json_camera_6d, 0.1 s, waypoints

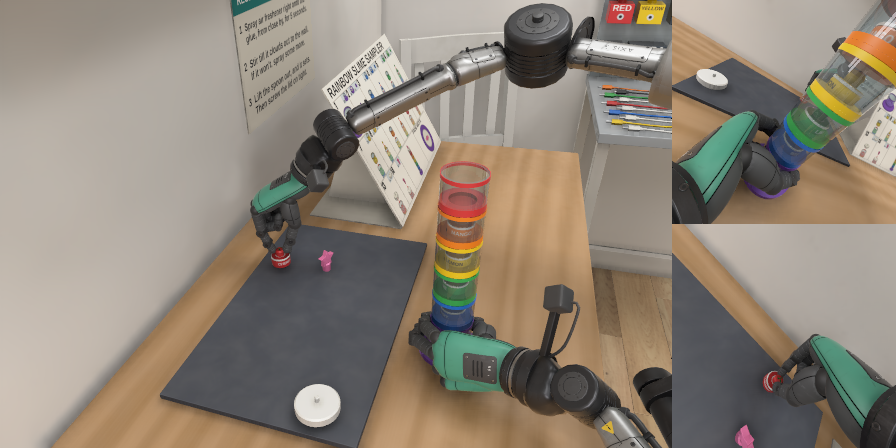R -97 37 910, 4 85 53, -100 0 9, 2, tips 15 34 125, 16 58 126, 6 44 67, -10 40 60, -21 40 54. L 155 137 749, -1 -19 98, 100 -6 0, 39, tips 15 -16 124, 23 -68 125, 7 -72 124, -10 -44 55, -22 -42 51. Base. Camera 558, -4 -85 -53
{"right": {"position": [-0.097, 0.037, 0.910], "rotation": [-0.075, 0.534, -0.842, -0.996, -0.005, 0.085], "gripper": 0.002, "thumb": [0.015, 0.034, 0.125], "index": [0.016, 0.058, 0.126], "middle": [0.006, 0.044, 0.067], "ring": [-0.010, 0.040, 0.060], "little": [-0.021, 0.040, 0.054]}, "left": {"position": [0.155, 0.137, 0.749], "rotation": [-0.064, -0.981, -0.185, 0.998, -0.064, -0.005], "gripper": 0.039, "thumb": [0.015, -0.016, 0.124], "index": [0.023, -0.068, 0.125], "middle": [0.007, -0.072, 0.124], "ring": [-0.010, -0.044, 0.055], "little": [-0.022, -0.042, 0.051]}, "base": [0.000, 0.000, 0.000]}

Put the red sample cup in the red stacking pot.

{"right": {"position": [-0.060, 0.001, 0.852], "rotation": [-0.090, 0.535, -0.840, -0.995, -0.016, 0.096], "gripper": 0.000, "thumb": [0.016, 0.042, 0.123], "index": [0.017, 0.050, 0.124], "middle": [0.006, 0.043, 0.067], "ring": [-0.010, 0.041, 0.060], "little": [-0.021, 0.041, 0.053]}, "left": {"position": [0.155, 0.137, 0.749], "rotation": [-0.068, -0.980, -0.186, 0.998, -0.068, -0.010], "gripper": 0.024, "thumb": [0.017, -0.051, 0.114], "index": [0.021, -0.052, 0.120], "middle": [0.005, -0.056, 0.119], "ring": [-0.010, -0.044, 0.055], "little": [-0.022, -0.042, 0.051]}, "base": [0.001, 0.000, 0.000]}
